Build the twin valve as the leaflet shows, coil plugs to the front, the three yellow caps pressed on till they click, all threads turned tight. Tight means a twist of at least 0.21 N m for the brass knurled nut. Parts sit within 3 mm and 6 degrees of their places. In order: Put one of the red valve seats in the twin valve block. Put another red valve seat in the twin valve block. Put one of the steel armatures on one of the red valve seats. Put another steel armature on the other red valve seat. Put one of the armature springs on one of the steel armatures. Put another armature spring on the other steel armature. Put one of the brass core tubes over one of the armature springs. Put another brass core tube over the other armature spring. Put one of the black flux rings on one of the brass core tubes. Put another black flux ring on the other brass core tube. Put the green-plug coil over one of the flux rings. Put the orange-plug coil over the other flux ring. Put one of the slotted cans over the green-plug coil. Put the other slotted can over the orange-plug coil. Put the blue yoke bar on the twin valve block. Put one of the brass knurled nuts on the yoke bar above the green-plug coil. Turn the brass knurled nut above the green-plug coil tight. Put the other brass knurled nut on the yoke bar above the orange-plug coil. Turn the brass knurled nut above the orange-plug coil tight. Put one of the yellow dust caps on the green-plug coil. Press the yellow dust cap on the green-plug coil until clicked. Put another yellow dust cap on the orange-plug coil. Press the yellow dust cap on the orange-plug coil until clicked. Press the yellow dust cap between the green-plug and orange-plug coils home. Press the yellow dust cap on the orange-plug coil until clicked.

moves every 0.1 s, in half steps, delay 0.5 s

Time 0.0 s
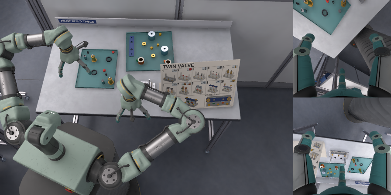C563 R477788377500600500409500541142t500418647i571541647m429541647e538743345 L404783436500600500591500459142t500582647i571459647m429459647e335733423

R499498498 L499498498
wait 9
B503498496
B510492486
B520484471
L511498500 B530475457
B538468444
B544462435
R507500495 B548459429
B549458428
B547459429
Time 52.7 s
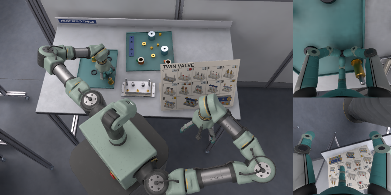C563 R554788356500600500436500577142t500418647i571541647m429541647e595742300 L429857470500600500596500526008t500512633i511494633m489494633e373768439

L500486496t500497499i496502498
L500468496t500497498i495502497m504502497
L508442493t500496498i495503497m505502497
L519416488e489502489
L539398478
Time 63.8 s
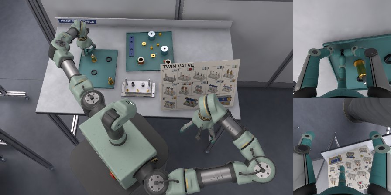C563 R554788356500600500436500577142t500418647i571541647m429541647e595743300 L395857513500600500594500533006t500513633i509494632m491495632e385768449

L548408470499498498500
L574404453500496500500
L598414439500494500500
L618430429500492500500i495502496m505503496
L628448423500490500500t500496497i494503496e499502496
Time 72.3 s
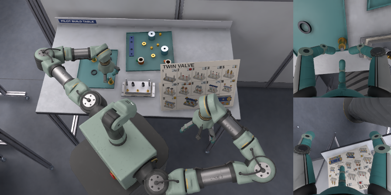C563 R554788356500600500436500577142t500418647i571541647m429541647e595743300 L437840457500600500594500534037t500527633i523487633m477487633e370768437

L499556498
L499554496502500499500
L499542496
L499526496
L499512498
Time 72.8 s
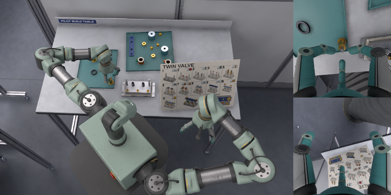C563 R554788356500600500436500577142t500418647i571541647m429541647e595743300 L437842457500600499594500534037t500527633i523487633m477487633e371768437

hold
hold
hold
Lt500494500i496503500m504502500
Li495503500
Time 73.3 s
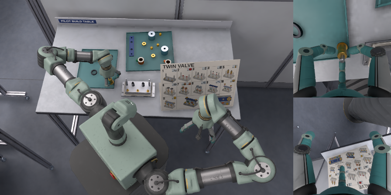C563 R554788356500600500436500577142t500418647i571541647m429541647e595743300 L437852457500600500594500534037t500527633i523487633m477487633e373768439

Lt500494500m505502500
Lt500496500i495503500m505503500
Li495503500m504503500
Lt500502500i495503500m504503500
Li500500499m505503500
Lt500498498i497502497m503501498
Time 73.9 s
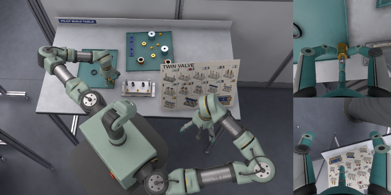C563 R554788356500600500436500577142t500418647i571541647m429541647e595743300 L437852457500600500594500534028t500521633i519489633m480489633e373768439

Lt500494497i492504495m507503495
Lt500493496i491505494m507503494
L500494496t500494497i492505495
L500482496m506503496
L501466497t500495498
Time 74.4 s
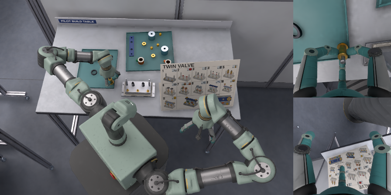C563 R554788356500600500436500577142t500418647i571541647m429541647e595743300 L437852457500600500594499534021t500521633i516491633m486492633e373768439

L507438495
L515414494500502500500
L535390486500504500500t500495497i492505495
L556380479t500494496i491506494m507504495
L582382474501506502500t500493496i490506493m509505494
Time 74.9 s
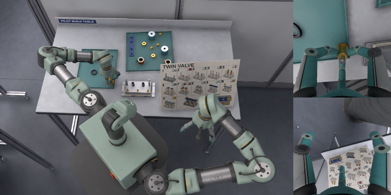C563 R554788356500600500436500577142t500418647i571541647m429541647e595743300 L437850457500600500594500534019t500519632i515491632m486492632e372768439

L601392468501506502500i489506493
L617410464501508502500t500493496
Re501502502 L626430460500508500500e626454583
L623468462
L609506465500506500500
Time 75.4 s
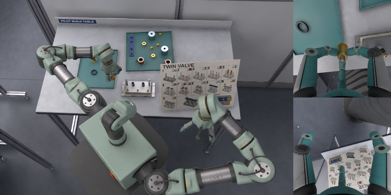C563 R554788356500600500436500577142t500418647i571541647m429541647e595743300 L444832455501600500595499532019t500519632i515491632m486492632e375766441

L578540473
L548558481
L522558489
L507548495499500498500
L501530497
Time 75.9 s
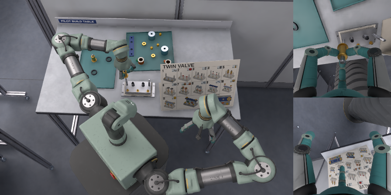C563 R554788356500600500436500577142t500418647i571541647m429541647e595743300 L466821449500600501596500528018t500519632i514491632m486493632e396759456

hold
hold
hold
hold
Li490507493m510503495
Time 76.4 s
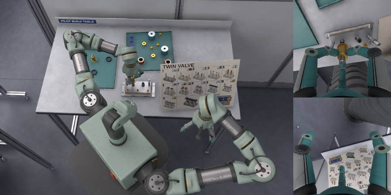C563 R554788356500600500436500577142t500418647i571541647m429541647e595743300 L472832447500600500596500527018t500519632i514491632m486493632e404761459

L499498496
L499508496504500500500
L496520495507500501500
L496526495
L497524497505500502500
L499516496
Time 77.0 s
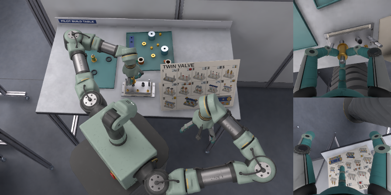C563 R554788356500600500436500577142t500418647i571541647m429541647e595743300 L472832447500600500596500527018t500519632i514491632m486492632e404761459

L499512498
L501514497
L501520497
L500526496
L499528496
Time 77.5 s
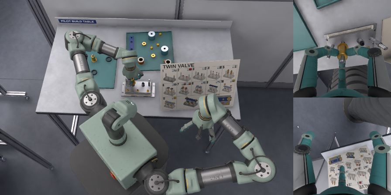C563 R554788356500600500436500577142t500418647i571541647m429541647e595743300 L472836447499600503596500527018t500519632i514491632m486492632e405763459

L499520496
L499512496
hold
hold
hold
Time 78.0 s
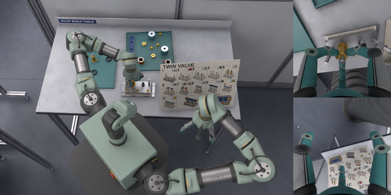C563 R554788356500600500436500577142t500418647i571541647m429541647e595743300 L472840447499600504596500527018t500519632i514491632m486492632e406764460

Lt500494497i492505495m507503496
Lt500498499i497502499m503501499
Lt500501500i501500500m499500500
Lt500502500i502499500m498499500
Lt500503500i503499500m497498500
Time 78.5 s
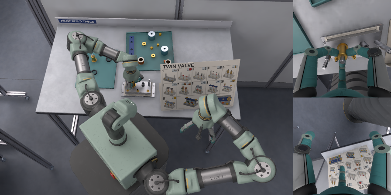C563 R554788356500600500436500577142t500418647i571541647m429541647e595743300 L472843447499600504596500527018t500519632i514491632m486492632e406765460

Lt500504500i503498500m496498500
Lt500507500i506496500m493496500
Lt500504500i505497500m494496500
Li504498500
hold
hold
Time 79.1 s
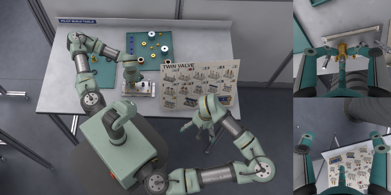C563 R554788356500600500436500577142t500418647i571541647m429541647e595743300 L472843447499600504596500527024t500522632i517490633m484491632e406765460

hold
hold
hold
L499494498
L499482498
L498466501
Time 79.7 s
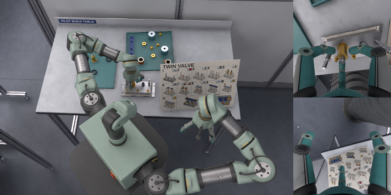C563 R554788356500600500436500577142t500418647i571541647m429541647e595743300 L472843447499600504596500527037t500527632i523487633m477487633e406765460

L491440506
L478418515
L453410534
L427414553500498500500
L404434571
L389458583497496499500
L383480590497496499500
L380498593
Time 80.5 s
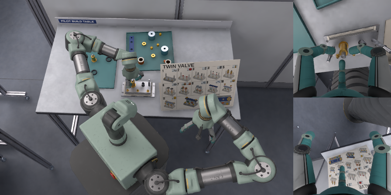C563 R554788356500600500436500577142t500418647i571541647m429541647e595743300 L470835448499600504596500527037t500527632i523487633m477487633e401762458

L380508593498496501500e433524445
L379516592498496501500e443524450
L379518592498496501500e453522458
L379520592498496501500e465516467
L379520592500496500500e475510476
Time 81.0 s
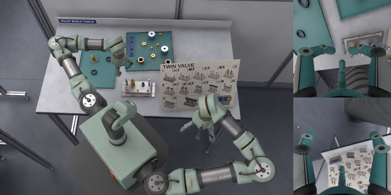C563 R554788356500600500436500577142t500418647i571541647m429541647e595743300 L452825462500600502596499529037t500527632i523487633m477487633e382764447

L381520591500496500500e482506481
L385522585e493502494
L396526579
L415534562501498502500
L437540547
